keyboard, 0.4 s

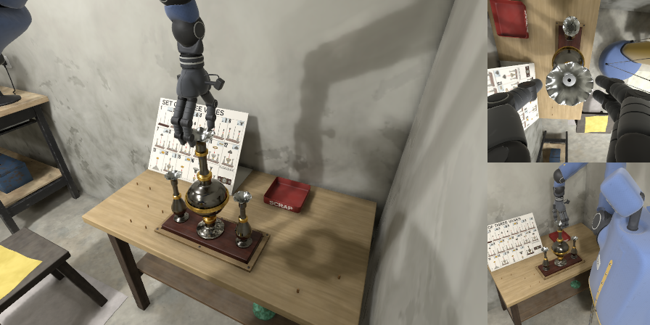R -135 348 713, -1 100 -1, -44 -2 -90, 95, tips 0 -60 177, 15 58 178, -15 58 178. Base. Camera 1493, -1 54 84, 100 2 0

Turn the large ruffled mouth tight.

> a1 w1 q43
